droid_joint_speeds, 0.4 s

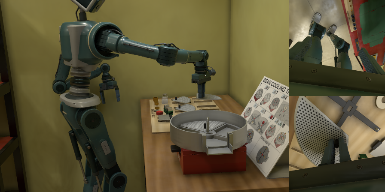R joints 66 59 -75 82 -102 83 99, 497 -390 125, 0 0 -100, -97 -23 0, 11. L joints -22 14 -12 135 22 -105 50, 227 156 37, 0 -24 -97, 44 -87 22, 110. Torso joints 485. Base. Camera -627 -1659 549, 50 83 -24, 85 -53 -5

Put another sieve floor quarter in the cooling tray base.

[-0.06, 0.76, 0.07, 0.44, 0.22, -0.02, -1.55, 1.00, 0.00, 0.00, 0.00, 0.00, 0.00, 0.00, 0.00, 0.00, 0.000, 0.000, 0.000, 0.000]
